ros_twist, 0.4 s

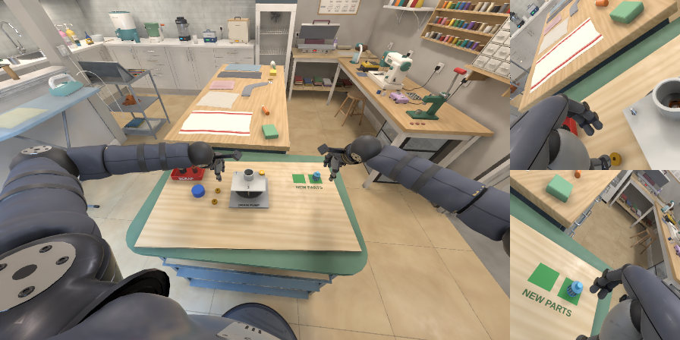R 666 -67 163, 0 0 -100, 97 26 0, 59, tips 14 9 124, 24 84 126, 6 83 125, -10 40 66, -21 39 59. L 510 341 135, 0 -1 -100, -91 -42 0, 34, tips 15 -22 124, 24 -72 125, 6 -72 125, -10 -40 66, -21 -39 60. Base. Head 22 46. Camera 124 31 646, 65 26 -72, 38 -93 0

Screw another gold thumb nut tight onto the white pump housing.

right_twist: {linear: {x: 0.000, y: 0.000, z: 0.000}, angular: {x: 0.00, y: 0.00, z: 0.00}}
right_gripper: {position: 0.059}
right_thumb: {thumb_x: 0.000, thumb_y: 0.000, thumb_z: 0.000}
right_index: {index_x: 0.000, index_y: 0.000, index_z: 0.000}
right_middle: {middle_x: 0.000, middle_y: 0.000, middle_z: 0.000}
right_ring: {ring_x: 0.000, ring_y: 0.000, ring_z: 0.000}
right_little: {little_x: 0.000, little_y: 0.000, little_z: 0.000}
left_twist: {linear: {x: -0.029, y: 0.054, z: -0.145}, angular: {x: 0.01, y: -0.01, z: 1.03}}
left_gripper: {position: 0.034}
left_thumb: {thumb_x: 0.000, thumb_y: 0.000, thumb_z: 0.000}
left_index: {index_x: 0.000, index_y: 0.000, index_z: 0.000}
left_middle: {middle_x: 0.000, middle_y: 0.000, middle_z: 0.000}
left_ring: {ring_x: 0.000, ring_y: 0.000, ring_z: 0.000}
left_little: {little_x: 0.000, little_y: 0.000, little_z: 0.000}
cmd_vel: {linear: {x: 0.000, y: 0.000}, angular: {z: 0.000}}
head: {pan: 0.00, tilt: 0.00}
